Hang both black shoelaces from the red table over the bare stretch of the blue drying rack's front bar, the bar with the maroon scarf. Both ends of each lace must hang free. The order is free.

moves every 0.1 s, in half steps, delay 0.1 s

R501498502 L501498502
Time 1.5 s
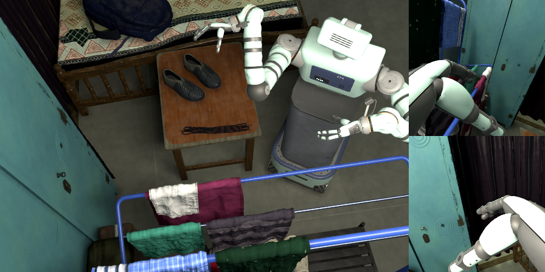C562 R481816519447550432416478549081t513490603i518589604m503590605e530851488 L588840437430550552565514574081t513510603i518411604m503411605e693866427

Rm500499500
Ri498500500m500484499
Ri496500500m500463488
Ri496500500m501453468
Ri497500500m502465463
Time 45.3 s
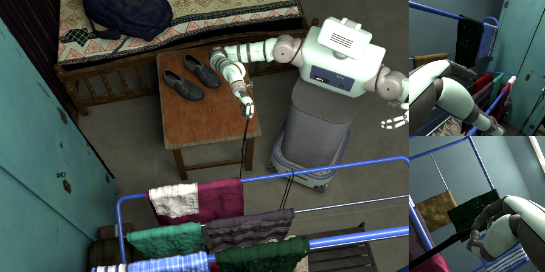C562 R519856457496567426540433437000t513533591i517544592m505538553e491887561 L635821436419549533545514588081t513510603i518411604m503411605e727862451

R559408481495498491500e493440438
R561408485495498491500e499440436
R562410489496496491500e503440437
R561410491496496491500e510438436
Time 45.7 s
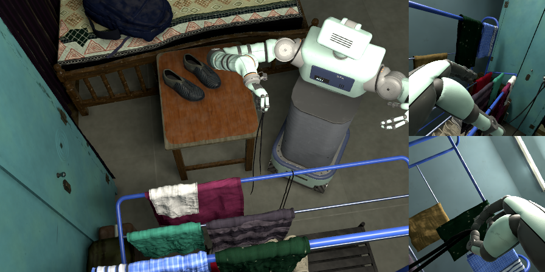C562 R534834452503565424535428440000t513533591i517544592m505538553e490869544 L636821436419549533545514588081t513510603i518411604m503411605e727862451

R562408493497498493500e515438434
R562406495497498493500
R565408496497496493500
R566410498497496493500
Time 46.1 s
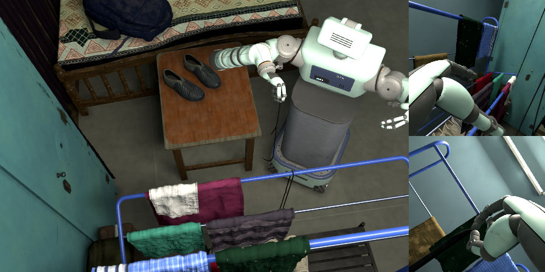C562 R546817450507564424532426441000t513533591i517544592m505538553e493858533 L636821436419549533545514588081t513510603i518411604m503411605e727862451

R563408497497498493500
R564408493497498493500
R565412485496498491500
R566418477496496491500
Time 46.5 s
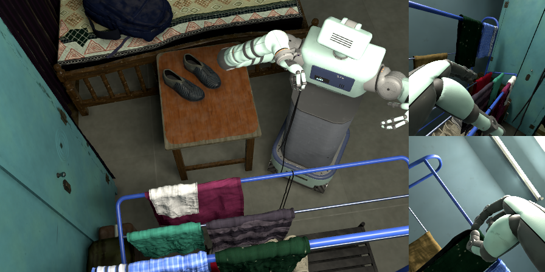C562 R561797448512563423529424442000t513533591i517544592m505538553e501841521 L636821436419549533545514588081t513510603i518411604m503411605e727862451

R566428466496496491500
R564442454496498491500
R557458442497498493500
R549476432497498493500
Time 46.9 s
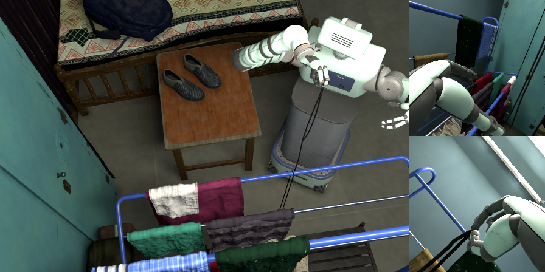C562 R576783439518562424525422443000t513533591i517544592m505538553e516829510 L636821436419549533545514588081t513510603i518411604m503411605e727862451

R543488423497498493500
R540496420495498493500
R537500424495498493500
R532498434495498493500
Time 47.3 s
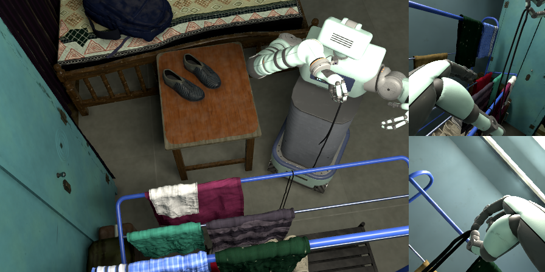C562 R588781419523560423522420444000t513533591i517544592m505538553e532827497 L636821436419549533545514588081t513510603i518411604m503411605e727862451

R527498442498500494500
R524498446498500494500
R525500448498498494500
R524508450499498496500
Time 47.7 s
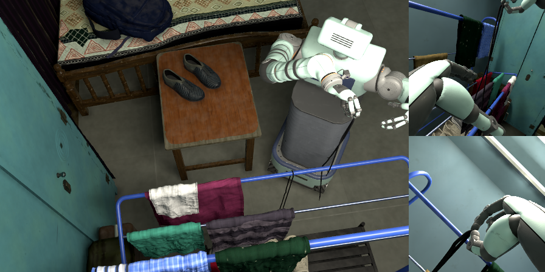C562 R594781406526559424520419444000t513533591i517544592m505538553e544826492 L636821436419549533544515588081t513510603i518411604m503411605e727862451

R521520455499496496500
R517538466502494499500
R510554477503492501500t502505497i500495496
R503564490505492502500t502503498i500496497m500499501
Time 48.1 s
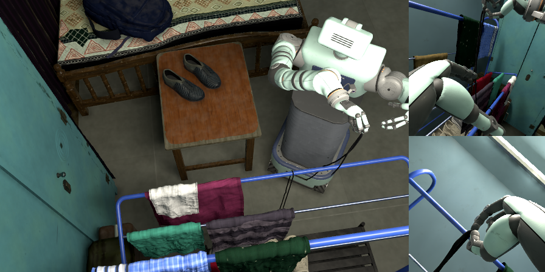C562 R599790397530560426522420444000t513533591i517544592m505538553e549831488 L636821436419549533545514588081t513510603i518411604m503411605e727862451

R498570501506490504500m500499502
R496574506507490506500t502504498
R498580505508488505500t502505498i500495497
R500592504510486505500i500494497
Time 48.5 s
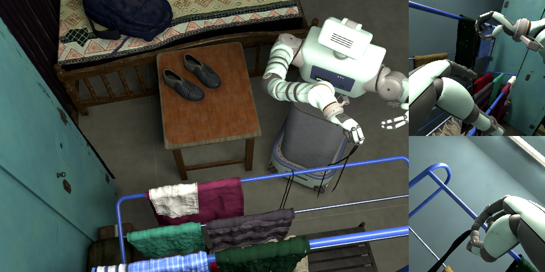C562 R599807397533565431529424442000t513533591i517544592m505537554e541842485 L636821436419549533545515588081t513510603i518411604m503411605e727862451

R500600504511486506500t502506497i500494496m500500499
R498604505509486507500t503507497i501493496
R498604505511484506500t503507496
R498604505511484506500m500501499
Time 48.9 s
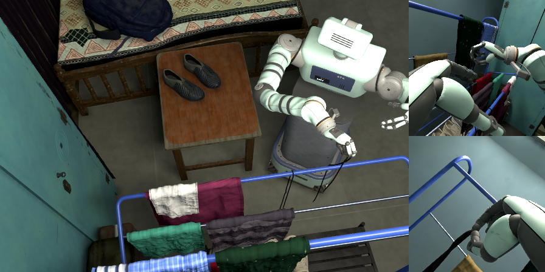C562 R599831398537571440539430440000t512533591i516543592m505537554e534857484 L636821436419549533545514588081t513510603i518411604m503411605e727862451

R498606505511484506500
R500606504511486506500
R500604504511486506500
R500604504510484509500t503505498i501495497
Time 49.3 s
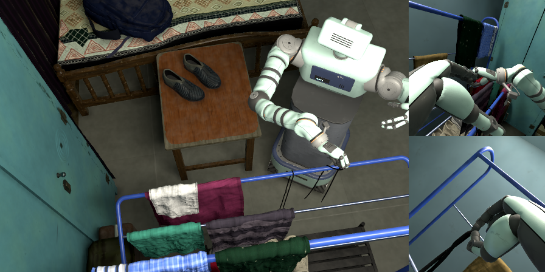C562 R599853398539577449548436440000t512533591i516543592m505538553e531868485 L636821436419549533545514588081t513510603i518411604m503411605e727862451

R497604503510484509500t503504499i501497498
R497604503511486506500t503504498m500499502
R500600504511486506500
R500590504508488505500t502504498m500499502
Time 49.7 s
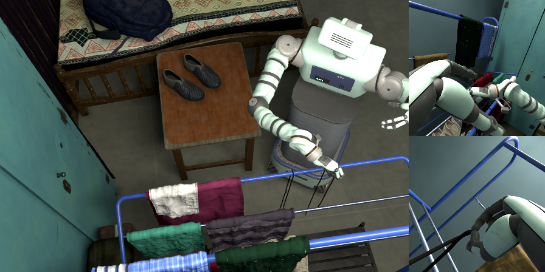C562 R599880399539583461559445442000t513533591i516544592m505537554e531883486 L636821436419549533545514588081t513510603i518411604m503411605e727862451

R500572504506490504500
R500550504506492504500m500500501
R500528504
R499510503501498502500
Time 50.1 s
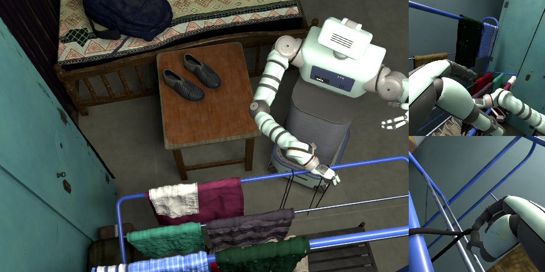C562 R599892399539586467564448443000t513533591i516544592m505537555e533889487 L636821436419549533545514588081t513510603i518411604m503411605e727862451

hold
hold
hold
hold
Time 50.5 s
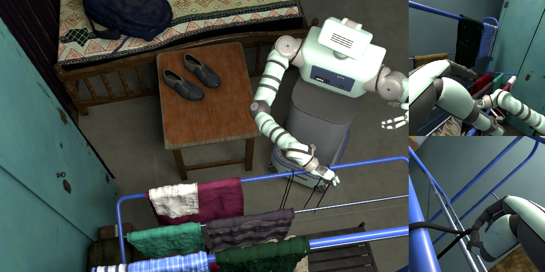C562 R599893399539586467565449443000t513533591i516544592m505537556e533889487 L636821436419549533545514588081t513510603i518411604m503411605e727862451

R500496504
R498496505
R498496505
hold
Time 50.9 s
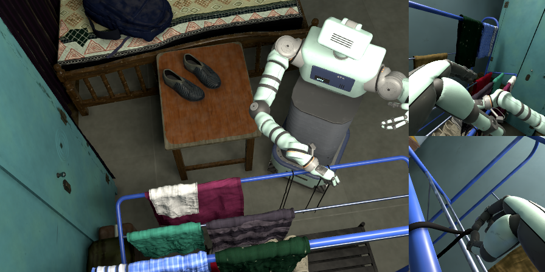C562 R598893399539586467565449443000t513533591i516544592m505537556e533889487 L636821436419549533545514588081t513510603i518411604m503411605e727862451

hold
hold
hold
hold
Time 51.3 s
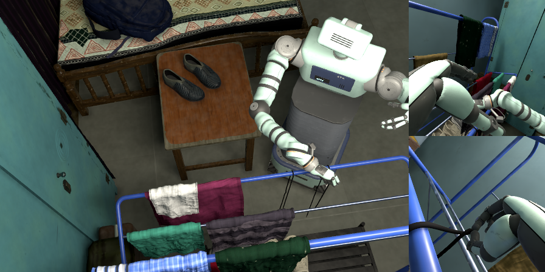C562 R598893399539586467565449443000t513533591i516544592m505537556e533889487 L636821436419549533545514588081t513510603i518411604m503411605e727862451

hold
hold
hold
hold
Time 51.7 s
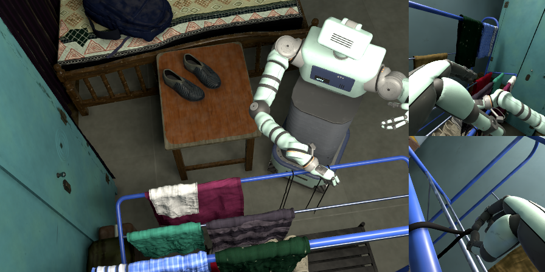C562 R598893399539586467565449443000t513533591i516544592m505537556e533889487 L636821436419549533545514588081t513510603i518411604m503411605e727862451

hold
hold
hold
hold
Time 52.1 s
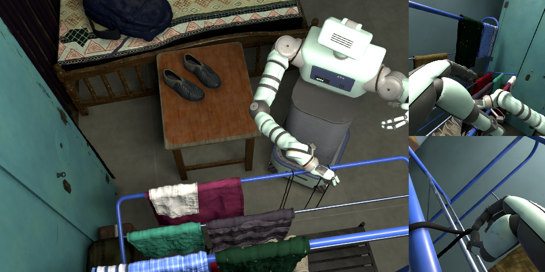C562 R598893399539586467565449443000t513533591i516544592m505537556e533889487 L636821436419549533545514588081t513510603i518411604m503411605e727862451

hold
hold
hold
hold
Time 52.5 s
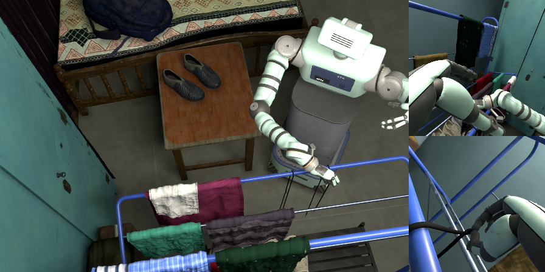C562 R598893399539586467565449443000t513533591i516544592m505537556e533889487 L636821436419549533545514588081t513510603i518411604m503411605e727862451

hold
hold
hold
hold
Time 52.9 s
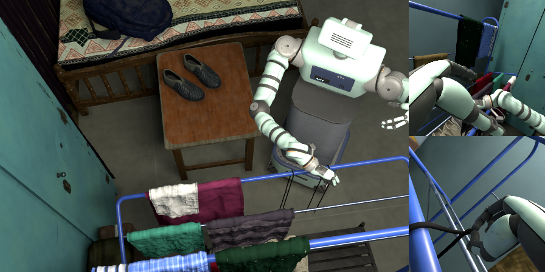C562 R598893399539586467565449443000t513533591i516544592m505537556e533889487 L636821436419549533545514588081t513510603i518411604m503411605e727862451

hold
hold
hold
hold
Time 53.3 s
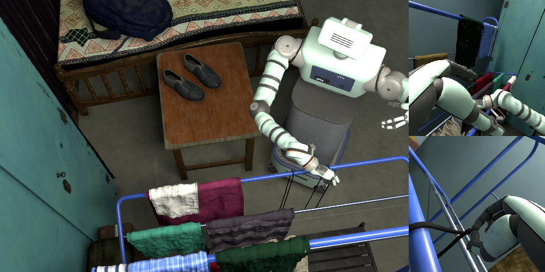C562 R598893399539586467565449443000t513533591i516544592m505537556e533889487 L636821436419549533545514588081t513510603i518411604m503411605e727862451

hold
hold
hold
hold
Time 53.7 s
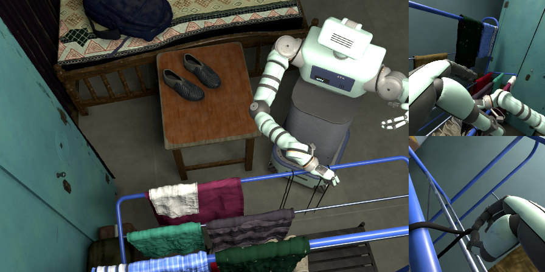C562 R598893399539586467565449443000t513533591i516544592m505537556e533889487 L636821436419549533545514588081t513510603i518411604m503411605e727862451

hold
hold
Ri500496498
Rt502499503i499501503m500500501
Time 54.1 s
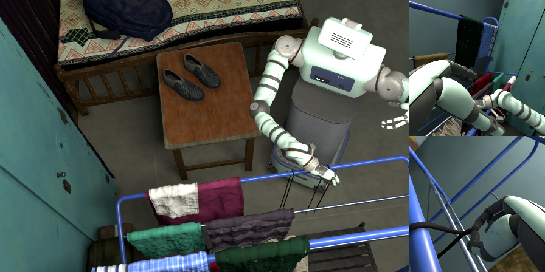C562 R598893399539586467565449443000t513533591i516544592m505537556e533889487 L636821436419549533545514588081t513510603i518411604m503411605e727862451

Rt501481513i497520513m500499504
Rt496464513i496541512m500498504
Rt500463508i498541506m500499504
Rt500474500m500501504
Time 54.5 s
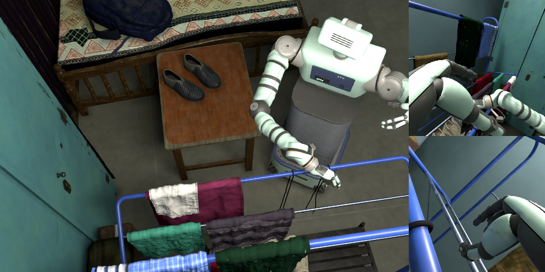C562 R598893399539586467565449443043t512502605i512580606m505535560e533889487 L636821436419549533545514588081t513510603i518411604m503411605e727862451

Rt501487498
hold
hold
hold
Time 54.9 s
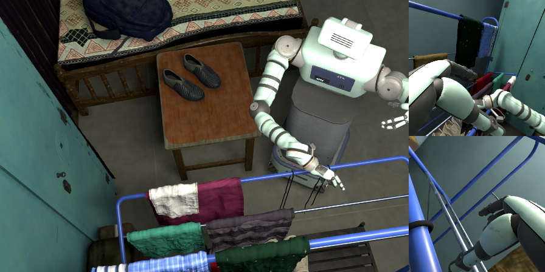C562 R598893399539586467565449443061t513490603i513589604m505537563e533889487 L636821436419549533545514588081t513510603i518411604m503411605e727862451

hold
hold
hold
hold
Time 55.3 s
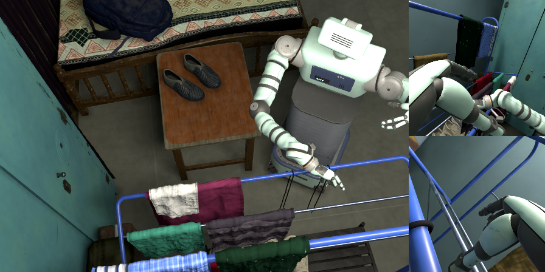C562 R598893399539586467565449443061t513490603i513589604m505537563e533889487 L636821436419549533545514588081t513510603i518411604m503411605e727862451

hold
R500486506
R499468509499502503500
R498446511498502505500
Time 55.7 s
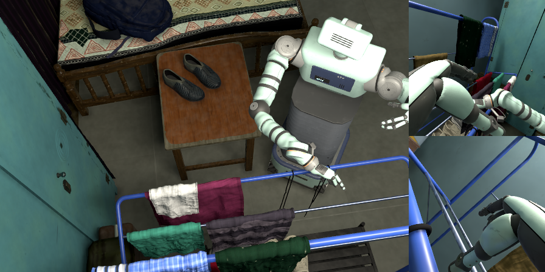C562 R599891400539586467565449443061t513490603i513589604m505537563e533889487 L636821436419549533545514588081t513510603i518411604m503411605e727862451

R499424515494502507500
R503412529493502509500e480440499
R505408547494504511500
R510424571494504511500
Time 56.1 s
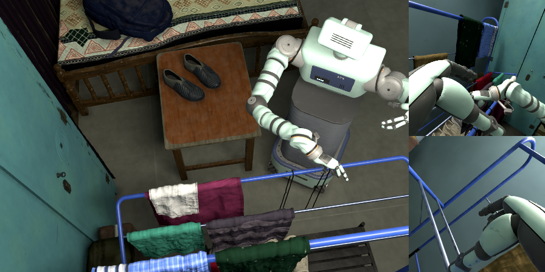C562 R599875404533587463567451444061t513490603i513589604m505537563e529879486 L636821436419549533545514588081t513510603i518411604m503411605e727862451

R515448593492504512500
R517470605492502512500
R518484609495502510500
R519490600497502510500
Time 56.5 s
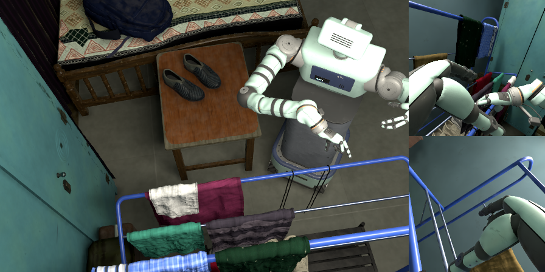C562 R602865424524587456569453445061t513490603i513589604m505537563e520869491 L636821436419549533545515588081t513510603i518411604m503411605e727862451

R518492590497502508500
R514494570496500506500
R510496548498500505500
R504498526
